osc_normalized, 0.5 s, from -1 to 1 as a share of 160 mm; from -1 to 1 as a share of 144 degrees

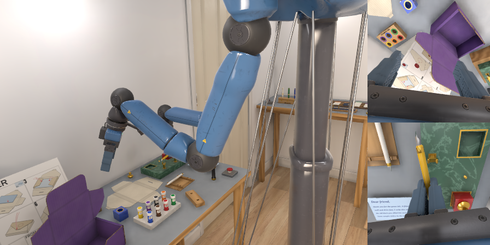R 484 -364 101, 0 0 -100, 96 -27 0, 9. L 549 129 289, 32 10 -94, -30 95 0, 94. Base. Camera 63 971 697, 23 -93 -30, -97 -22 -7

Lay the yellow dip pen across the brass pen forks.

[0.031, -0.035, -0.071, 0.000, 0.000, -0.052, 1.00, 0.000, 0.000, 0.000, 0.000, 0.000, 0.000, -1.00, 0.000, 0.000, 0.000]
